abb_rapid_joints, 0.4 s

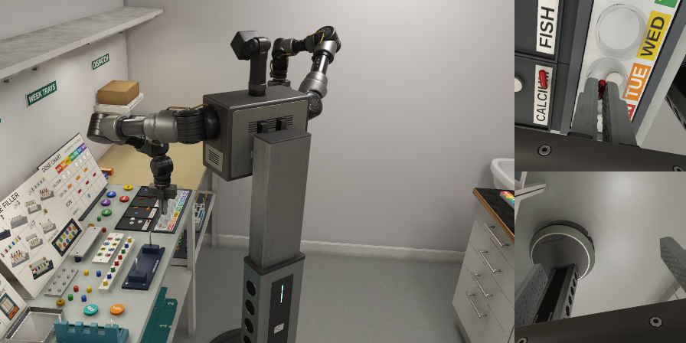R joints -35 136 29 103 -66 32 135, 484 -447 1287, 0 0 -100, 0 -100 0, 110. L joints 80 35 -122 125 -62 -28 -43, 342 244 949, 0 0 -100, -63 -78 0, 7. Torso joints 924. Base. Camera -1284 973 1932, 73 -55 -41, -58 -81 5
T_ROB_R: MoveAbsJ [-34.5,135.7,28.9,103.2,-66.0,31.6,135.1], vmax, fine, tool0;
T_ROB_R: g_MoveTo 110.0;
T_ROB_L: MoveAbsJ [79.8,34.6,-122.0,125.5,-62.3,-28.1,-42.8], vmax, fine, tool0;
T_ROB_L: g_MoveTo 6.6;
Set_torso [923.8];
Set_base [0.0,0.0,0.0];

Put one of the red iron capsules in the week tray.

T_ROB_R: MoveAbsJ [-34.5,135.7,28.9,103.1,-66.0,31.7,135.1], vmax, fine, tool0;
T_ROB_L: MoveAbsJ [79.7,34.7,-121.7,125.2,-62.4,-27.8,-42.9], vmax, fine, tool0;
T_ROB_L: g_MoveTo 14.6;
Set_base [0.3,0.0,0.0];
